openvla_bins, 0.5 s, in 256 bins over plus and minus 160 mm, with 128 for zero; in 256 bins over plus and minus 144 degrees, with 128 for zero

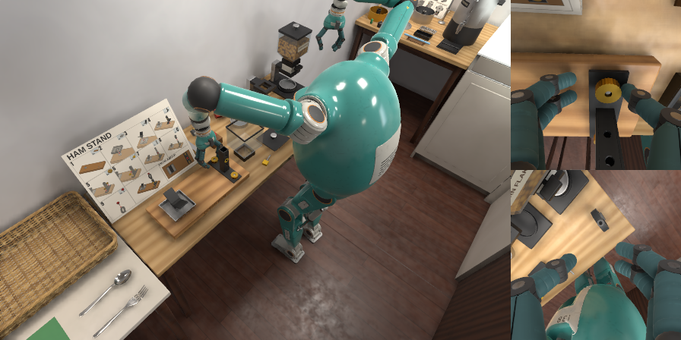R 323 -549 1389, -6 61 79, 99 -6 12, 44, tips 0 -31 145, 12 30 147, -12 30 147. L -183 -40 1298, 10 70 71, 69 -56 46, 50, tips 0 37 146, 12 -30 147, -12 -30 147. Base. Camera 1059, 4 -62 -79

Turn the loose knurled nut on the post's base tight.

128 128 128 128 128 128 88 128 128 128 128 128 128 128 128 128 132 140 118 128 128 128 69 128 124 128 128 128 128 128 128 128 128 128 128
